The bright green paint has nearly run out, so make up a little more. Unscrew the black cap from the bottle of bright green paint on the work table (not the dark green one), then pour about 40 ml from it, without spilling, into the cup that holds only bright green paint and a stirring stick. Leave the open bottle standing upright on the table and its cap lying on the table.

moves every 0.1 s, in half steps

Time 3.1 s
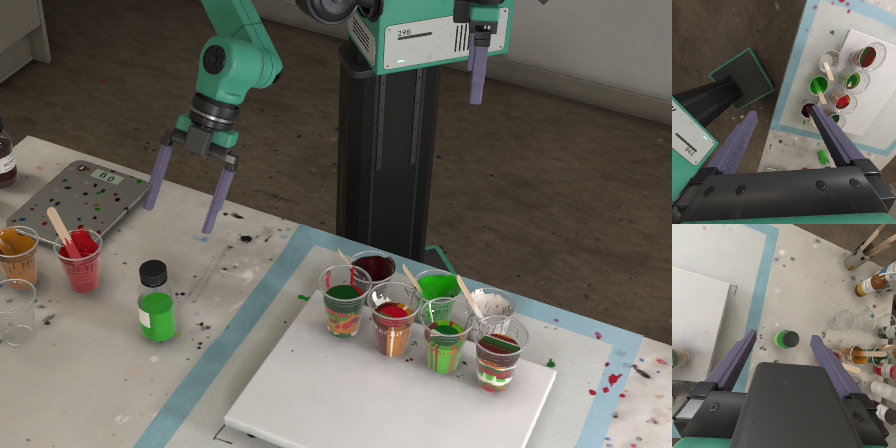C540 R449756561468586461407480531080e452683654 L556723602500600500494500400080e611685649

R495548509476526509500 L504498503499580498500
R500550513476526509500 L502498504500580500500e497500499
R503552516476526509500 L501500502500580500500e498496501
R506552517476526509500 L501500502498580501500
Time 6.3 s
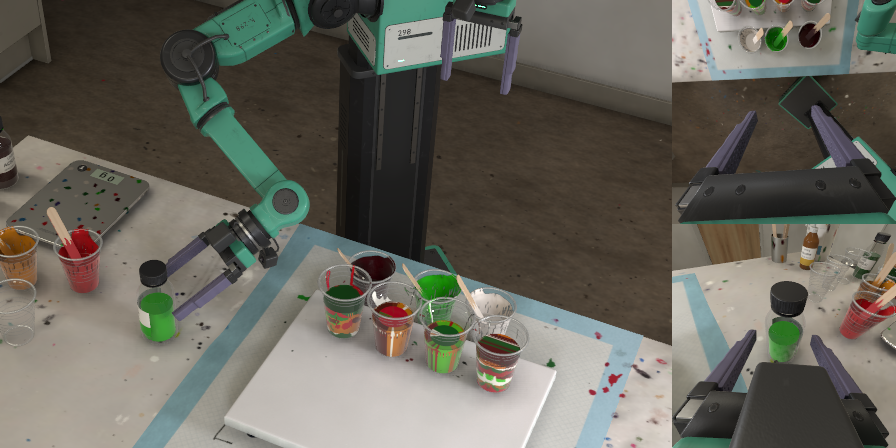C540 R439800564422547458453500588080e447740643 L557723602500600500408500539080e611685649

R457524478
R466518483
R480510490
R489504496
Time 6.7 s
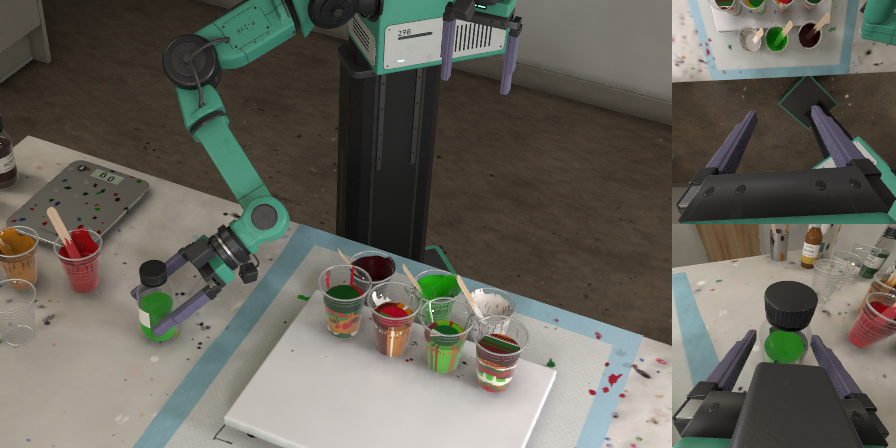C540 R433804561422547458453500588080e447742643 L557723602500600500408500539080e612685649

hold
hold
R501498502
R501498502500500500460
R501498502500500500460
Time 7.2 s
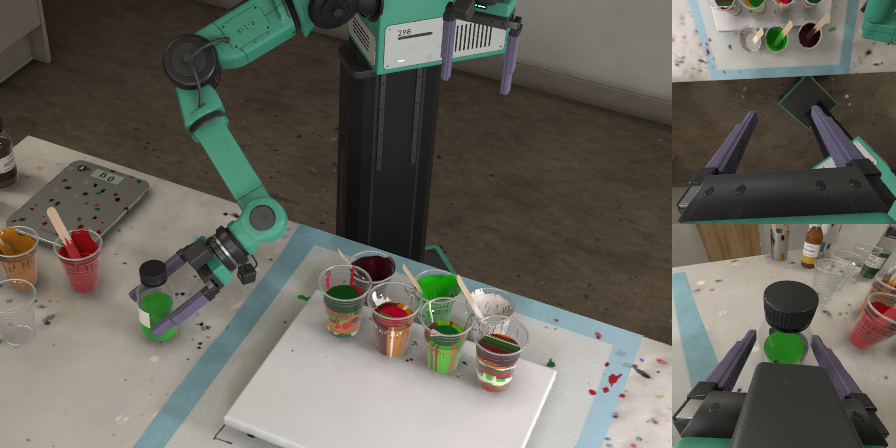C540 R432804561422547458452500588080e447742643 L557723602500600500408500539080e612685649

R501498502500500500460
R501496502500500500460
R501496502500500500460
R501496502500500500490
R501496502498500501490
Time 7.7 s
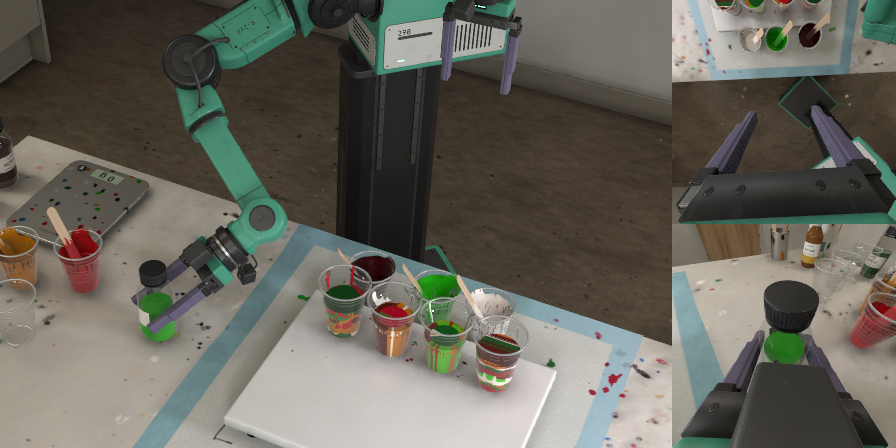C540 R432804561423547458453500588057e448742643 L557723602500600500408500539080e611685649

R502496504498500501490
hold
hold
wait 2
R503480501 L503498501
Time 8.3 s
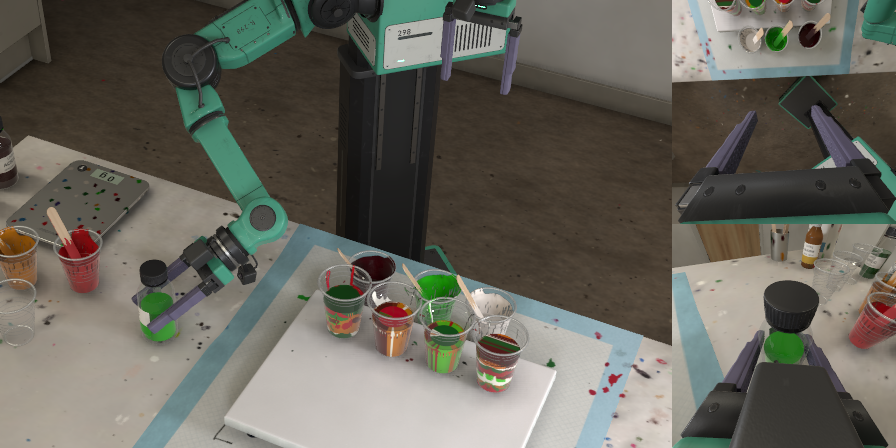C540 R432804561422547458453500588057e447742643 L557723602500600500408500539080e612685649

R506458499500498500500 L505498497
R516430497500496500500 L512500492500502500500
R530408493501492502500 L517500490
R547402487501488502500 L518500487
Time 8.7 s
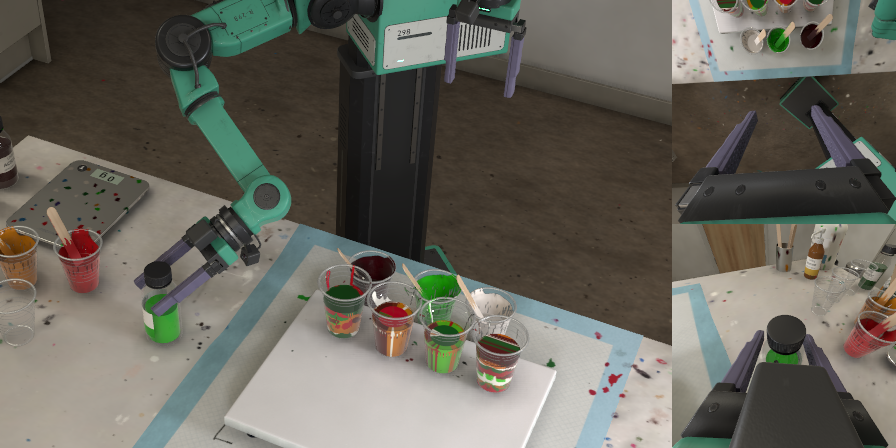C540 R436791559424547455449500586058e445730641 L559723600500600500408500540080e612686649

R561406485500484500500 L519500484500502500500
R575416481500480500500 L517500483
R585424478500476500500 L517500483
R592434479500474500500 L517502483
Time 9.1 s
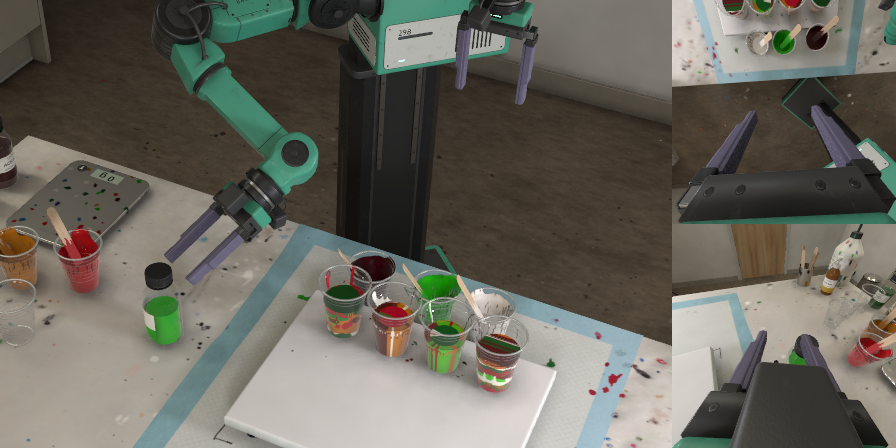C540 R451773555431547444437500578047e445722639 L562723596500600500409500541080e611687648

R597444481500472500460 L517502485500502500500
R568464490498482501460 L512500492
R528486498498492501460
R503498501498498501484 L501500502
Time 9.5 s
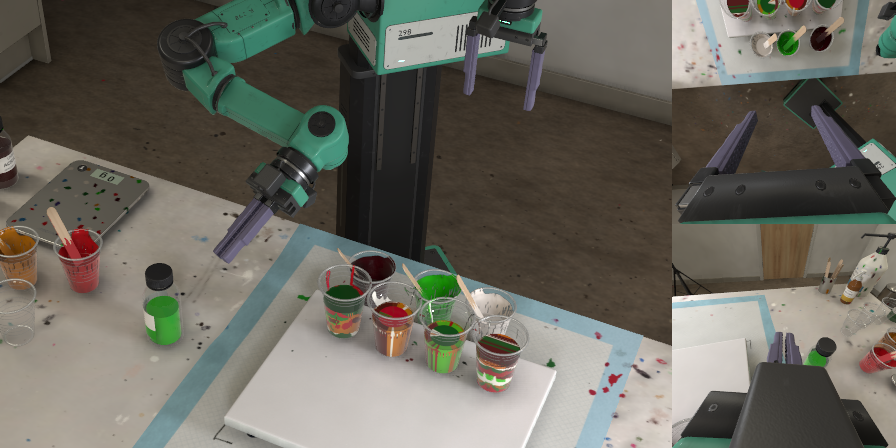C540 R465766552439547436427500569003e447734639 L565724594500600501409500542080e611688647

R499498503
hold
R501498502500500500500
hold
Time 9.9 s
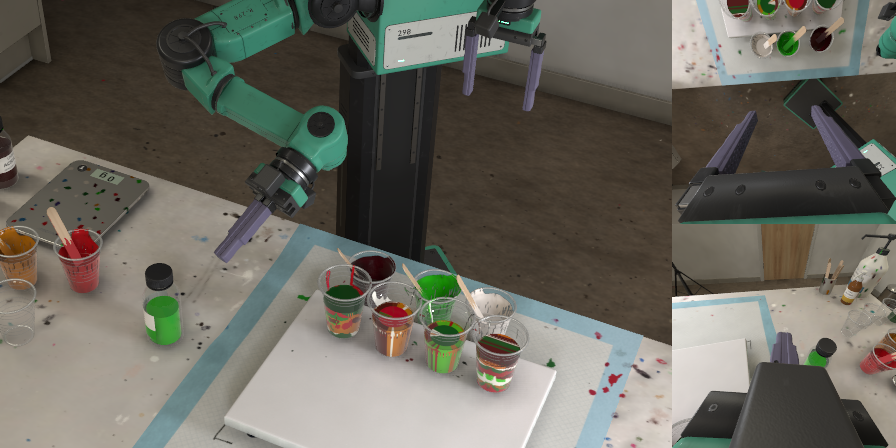C540 R465766552439547436427500569000e447734639 L564724594500600500409500542080e611688647

R502498504500500500540
R498504510500502500540
R494514516500506500540
R489532527500510500540
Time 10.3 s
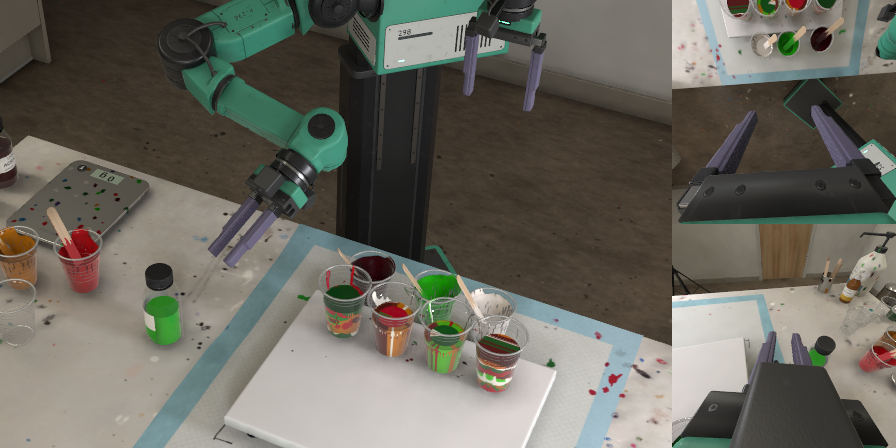C540 R465767552439547436428500569022e447735639 L564724594500600500409500542080e611688647

R481550540500516500540
R475562549500520500533
R472568553500522500500
R471570547500524500500
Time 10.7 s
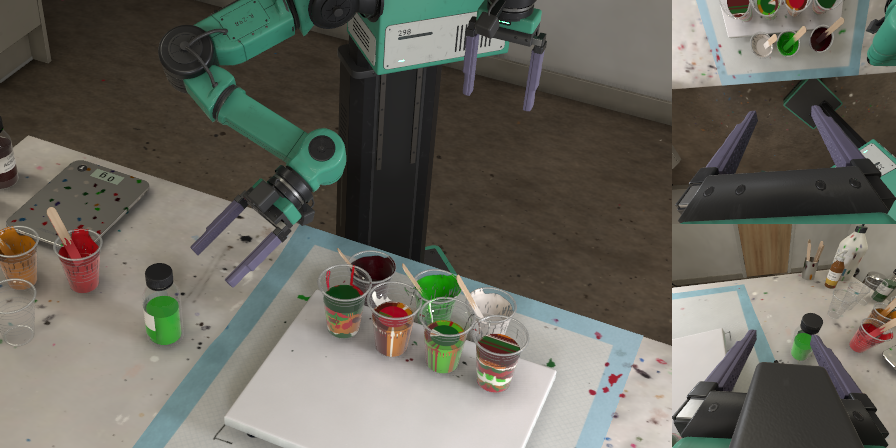C540 R459780562431547446438500579080e447739642 L564724594500600500409500542080e611688647

R468568541500526500500
R472554531500522500500
R478538519500514500500
R486520509500508500500
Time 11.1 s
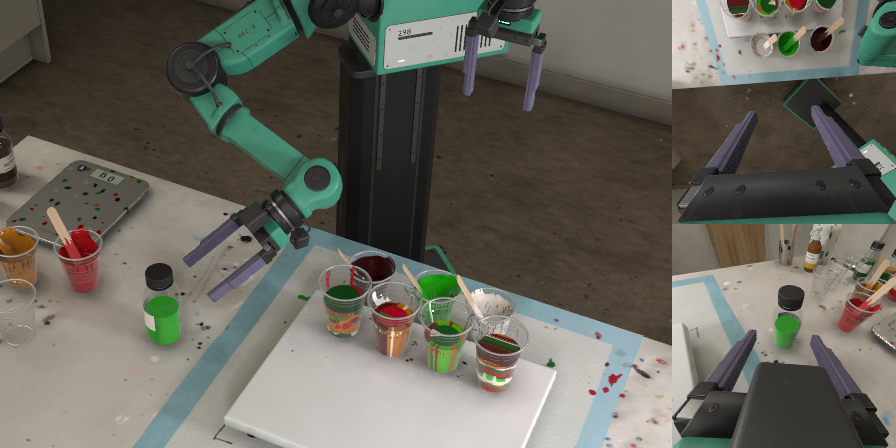C540 R453793568423547457451500587080e449746644 L564724594500600500409500542080e611688647

hold
hold
R501498502
R493502499
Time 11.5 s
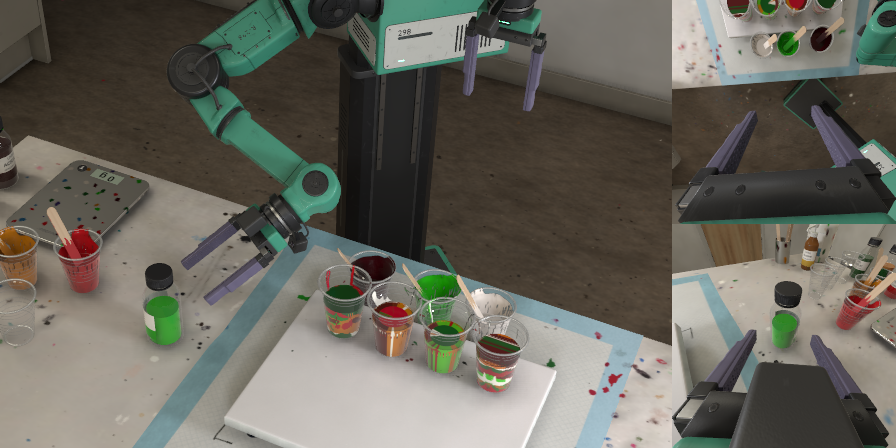C540 R453794568422547458453500588080e450747644 L564724594500600500409500542080e611688647

R484506494e496490497
R469514486e497490495
R458524480e498494496
R451528476
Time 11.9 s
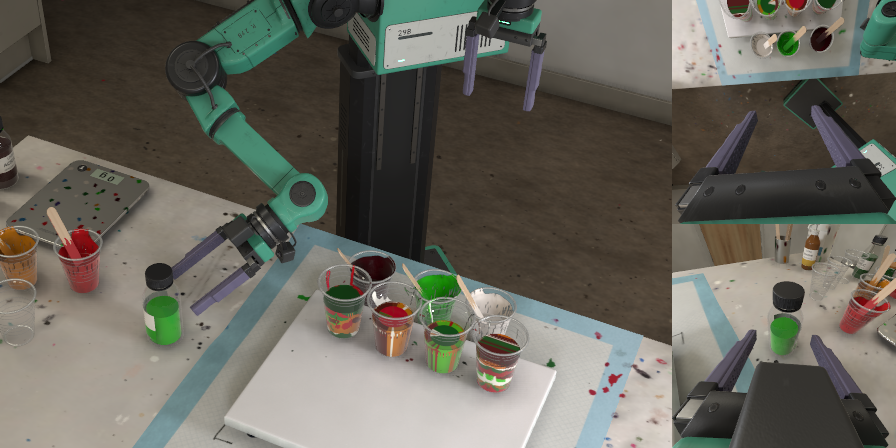C540 R446797565422547458453500588080e449746644 L564724594500600500409500542080e611688647

R451528475
R454526477
R463520482
R477512489
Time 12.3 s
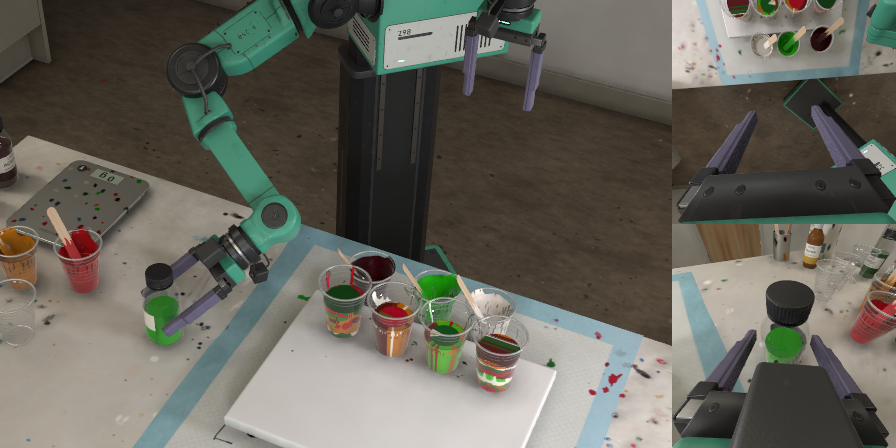C540 R436803560422547458453500588080e449747644 L564724594500600500409500542080e611688647

R489506494
hold
hold
hold
R501498502500500500460
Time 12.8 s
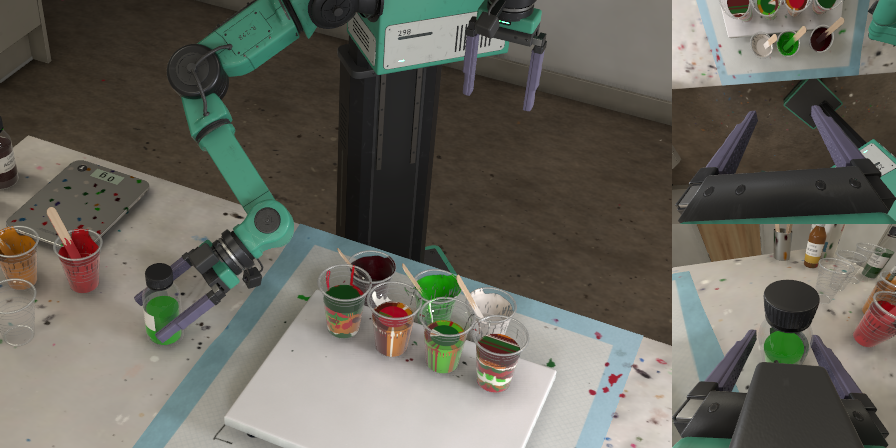C540 R435804559422547458452500588080e450747644 L564724594500600500409500542080e611688647

R501498502500500500460
R501498502500500500460
R501496502500500500460
R501496502498500501490
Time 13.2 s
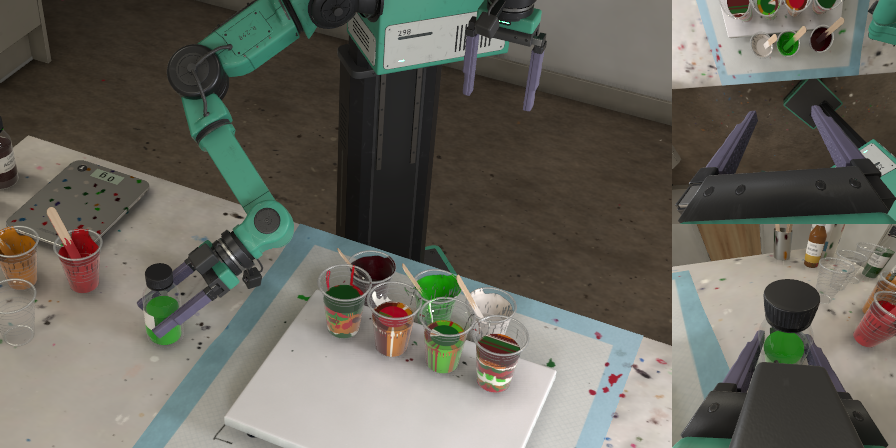C540 R435805559422547458452500588056e450747644 L564724594500600500409500542080e611688647

R501496502498500501490
R500496504500500500490
hold
R501496502
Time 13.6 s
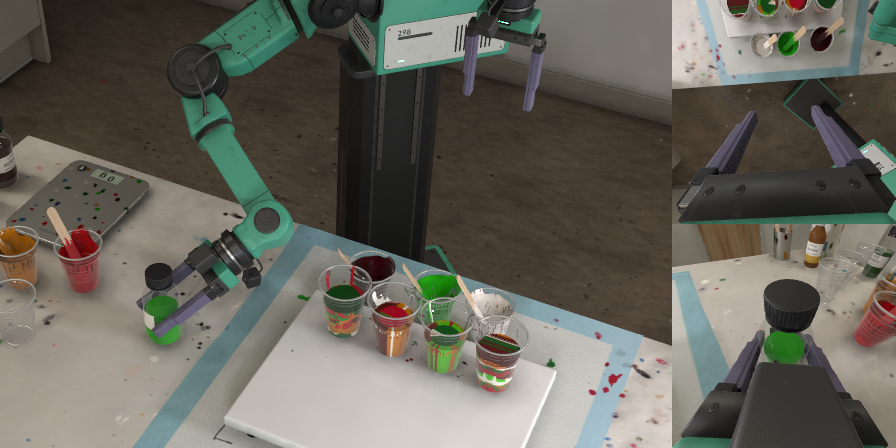C540 R434805559422547458452500588056e450747644 L564724594500600500409500542080e611688647

hold
hold
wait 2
R504480503 L504498503
R507458501500498500500 L504498500
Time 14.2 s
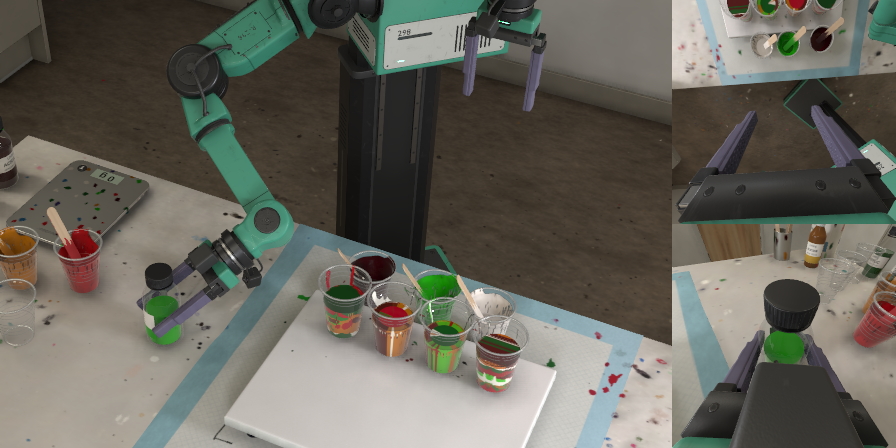C540 R435803559422547458452500588056e449746644 L564724594500600501409500542080e611688647

R516432497500496500500 L507500497
R528410494498492501500e482440489 L509500496498502501500
R543402489501488502500e486438484 L510500493
R558404486501484502500 L510500493
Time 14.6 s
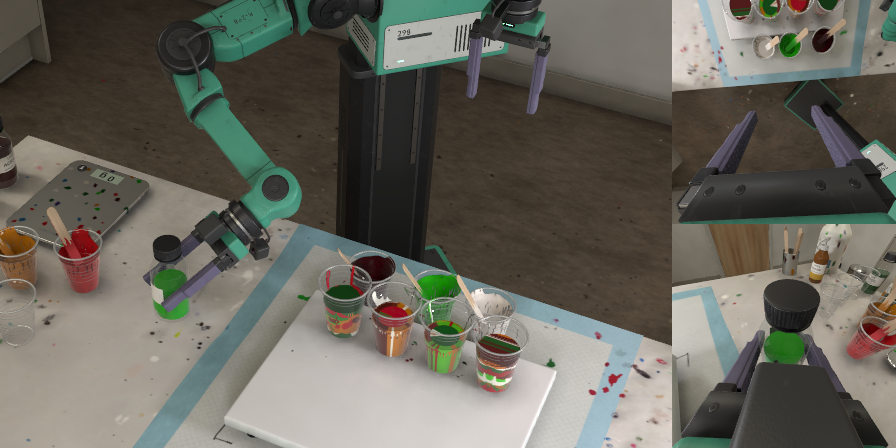C540 R441787557425547453447500585056e446734642 L566724592500600500409500542080e611689647

R571412482500480500500 L510500493
R584422481500476500500 L510500493500502500500
R593430481498474501500 L510500493
R600440482498472501500 L510502493
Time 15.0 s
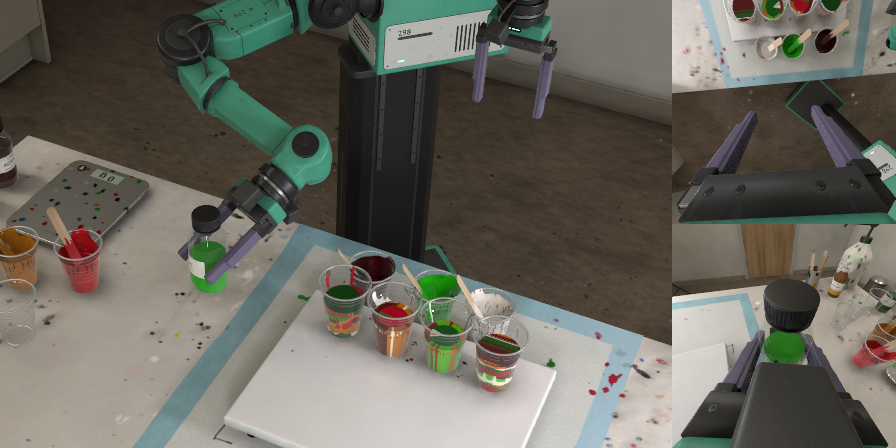C540 R458771552434547441433500575056e446734640 L568724590500600500410499543080e610689646

R606448486498470501500 L510502493
R609456489498470501500 L510502493500502500500
R612462494498470501500 L510502493
R614468498500468500500e538534469 L510504493
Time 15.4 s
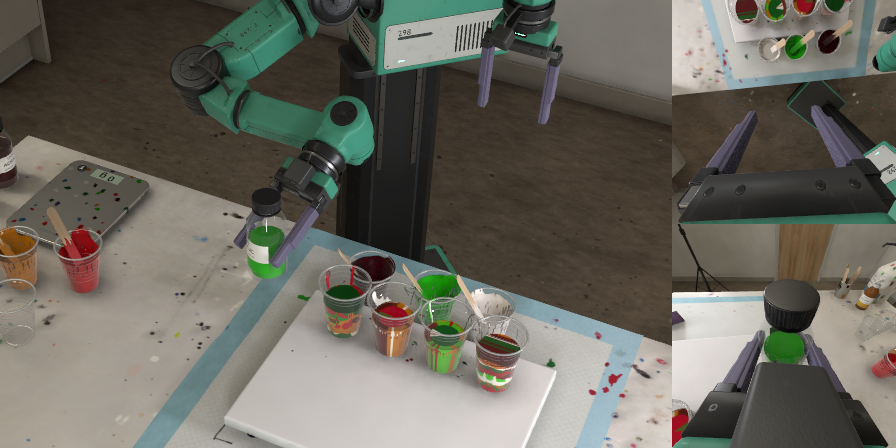C540 R478762549446547430421500561056e453745635 L569725588500600501410499544080e610690645

R616472503500466500500e540526468 L512504492
R618476507499466498500e542528472 L510504493497502499500
R618482511499468498500e545528473 L510504493
R616486517500468500500 L510504493500502500500
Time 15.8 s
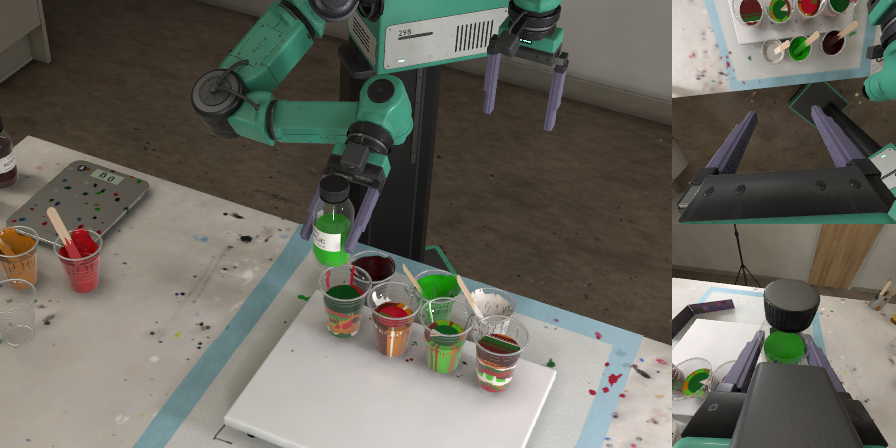C540 R506757550467547418407500538056e463751628 L571726585500600500411500545080e610691645

R617490523500466500500 L510504493
R616492527499466498500 L508504494
R616496532499466498500 L507504497
R614500537500466500500e543514482 L506506499498502501500
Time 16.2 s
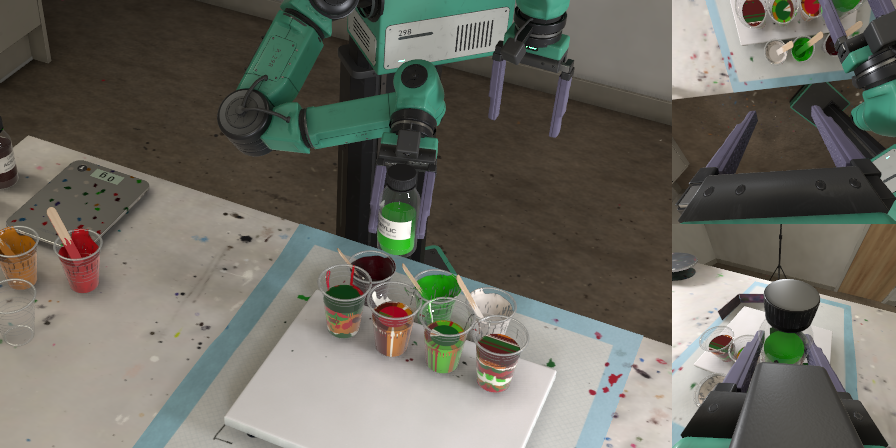C540 R531755555488547413401500514056e473756624 L573728583500600500411500545080e609692644

R612504542500466500500 L503506501
R612506545500466500500 L502506504
R610510550500464500500
R605516555500464500500e536514496 L502502504
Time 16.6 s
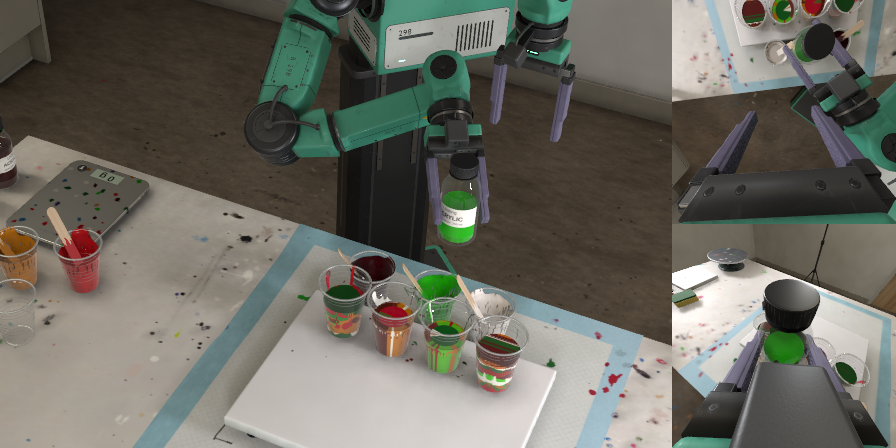C540 R555757564510547412401499489056e483760621 L574729583500600500411500546080e610692644

R600522557499466498500e530512499
R590522555502470499500e529512502
R567520544502476499500e521508503
R544514532500484500500
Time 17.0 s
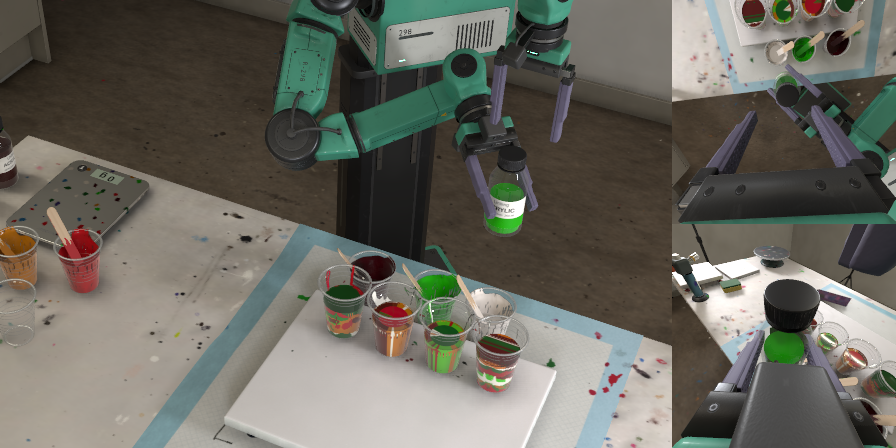C540 R573761575528547416405500468056e490762621 L574729583500600500411500546080e610692644

R519508518500492500500
R505502506
hold
hold
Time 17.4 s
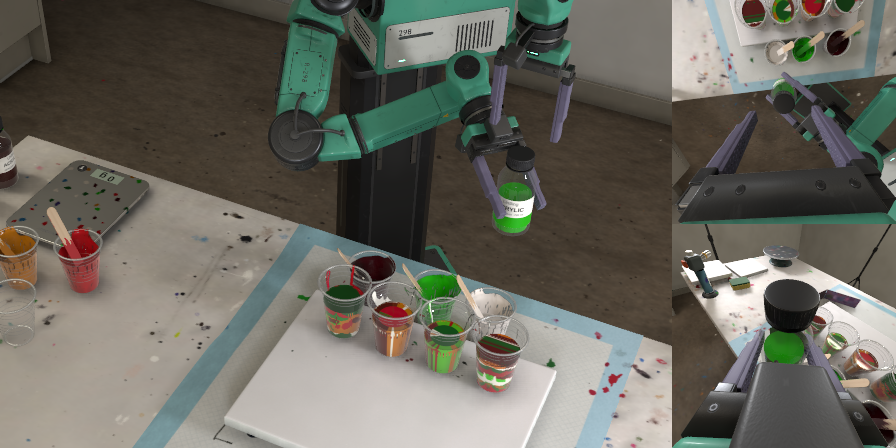C540 R576762576531547417407500464056e490763622 L574729583500600500411500546080e610693644

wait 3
R496498502
hold
R499498503
R502498504
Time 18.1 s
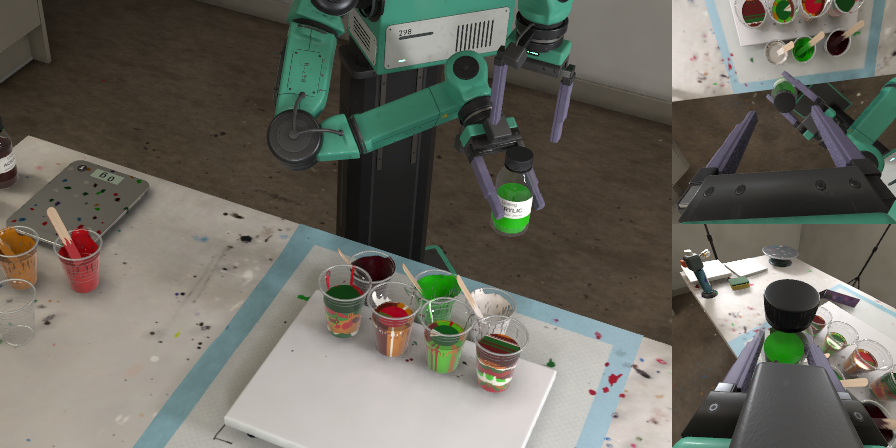C540 R575763576531547417406500465056e490763622 L574729583500600500411500546080e610692644

L500500504500502500484
L500506504
L499516503500504500500
L499530503500508500500
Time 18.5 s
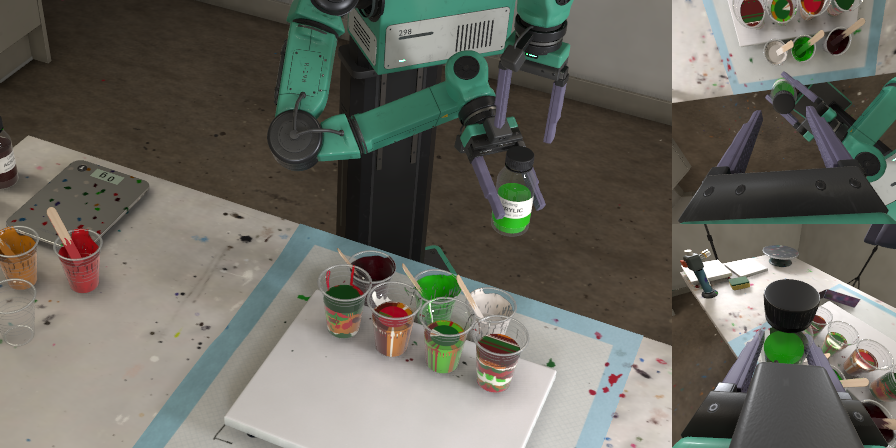C540 R576763576531547417406500465056e490763622 L573731583500600500412500548064e611693644

L500540504500510500500
L500542504500508500500e514514498
L500540504
L499530503
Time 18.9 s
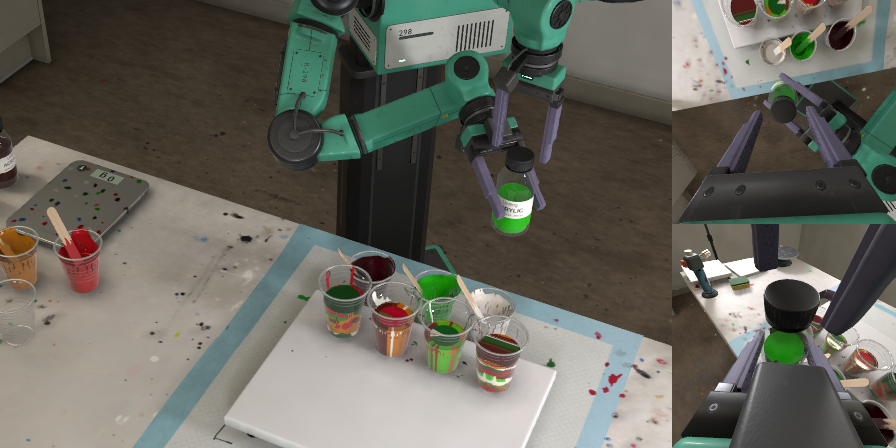C540 R576763576531547417406500465056e490763622 L573740583500600500415500552064e614697643

L499520503
hold
hold
hold
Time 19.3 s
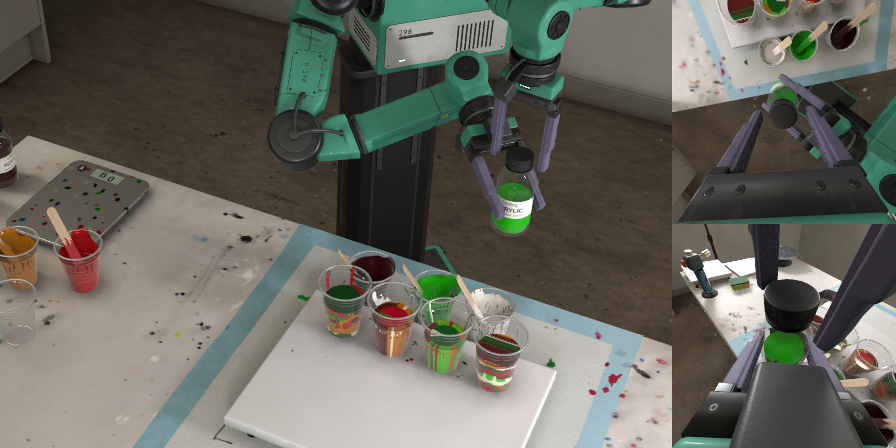C540 R576763576531547417406500465056e490763622 L573743583500600500415500552064e615698643

L501498502500500500460
L501498502500500500460
L500500504500500500460
L500498504500500500490
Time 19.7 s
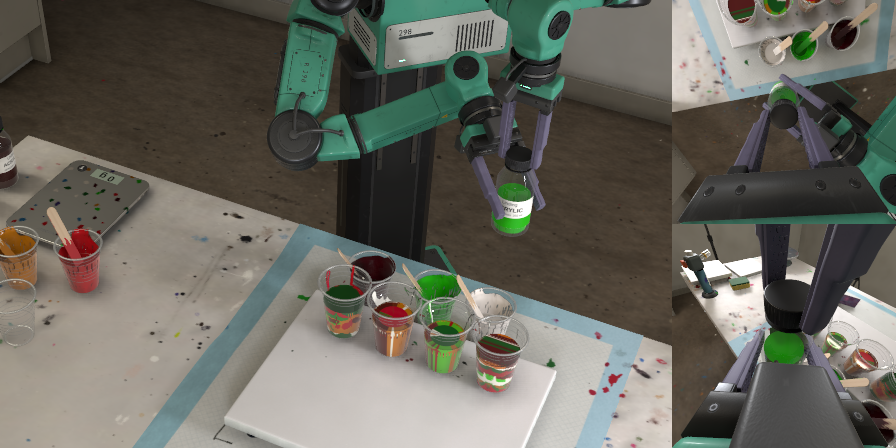C540 R576763576531547417406500465056e490763622 L573743583500600500415500552039e615698643

L500498504500476500490
L499498503500432500490
L499498503500398500500e495488504
R498498501500502500500 L499498503500386500500
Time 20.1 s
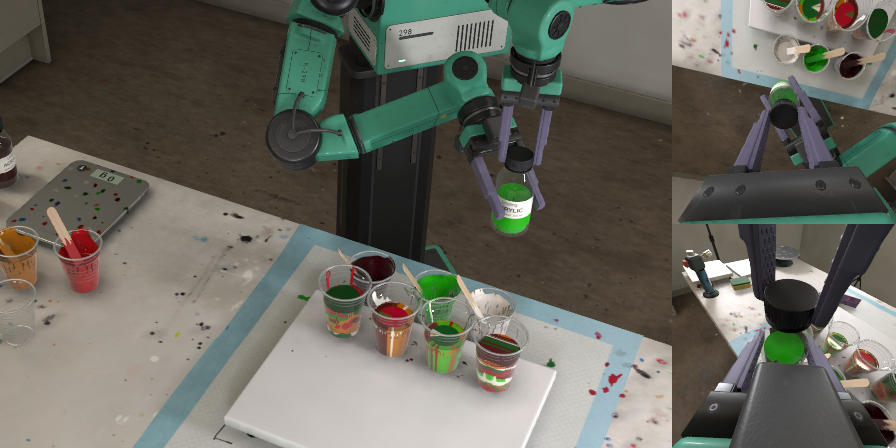C540 R576763576532547418407500464056e489763622 L573743583500600500400500502039e615697644

L500498504500386500500e494484505
L502498504500386500500
L502496504502386499500
R501496502 L502498504502386499500e490484502
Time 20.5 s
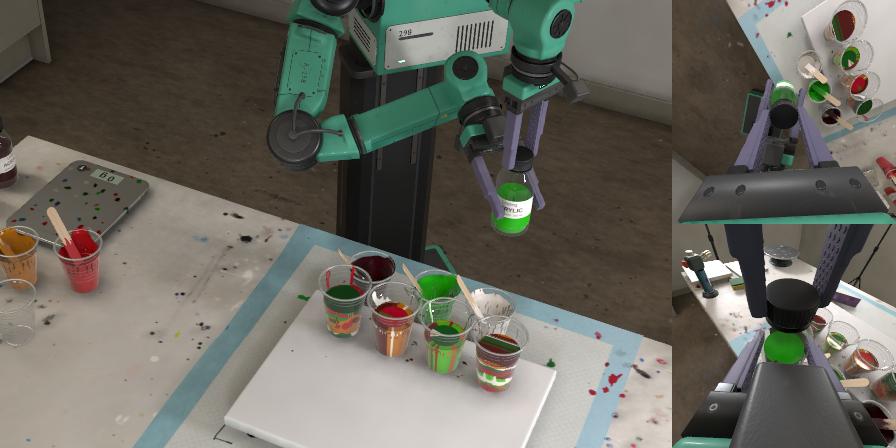C540 R576763576532547418407500464056e490763622 L573743583499600500432499427039e614694645

L500498504502386499500
L500498504502388499500
L500498504502388499500e486486504
L500498504502386499500
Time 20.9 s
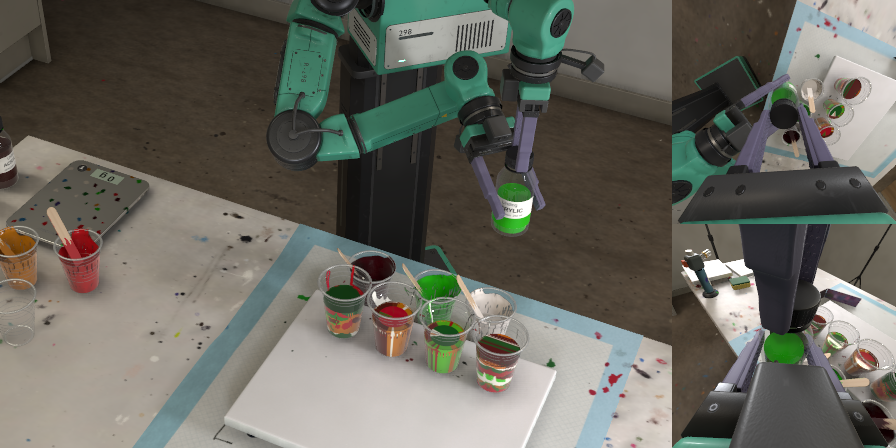C540 R576763576532547418407500464056e490763622 L573743583499600499509499400039e613690646

L500498504502386499500e485484505
L500498504503388501500
L500498504503388501500e484486503
L500498504503386501500
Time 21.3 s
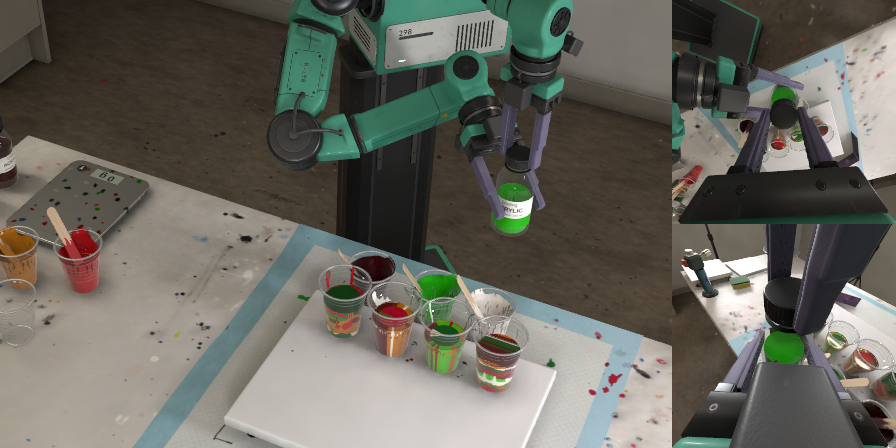C540 R576763576532548418407500464056e490763622 L573742583500600499580499440039e611686648

L500498504503386501500e480486505
L500498504503388501500
L498498505503388501500e480486505
L498498505501386502500
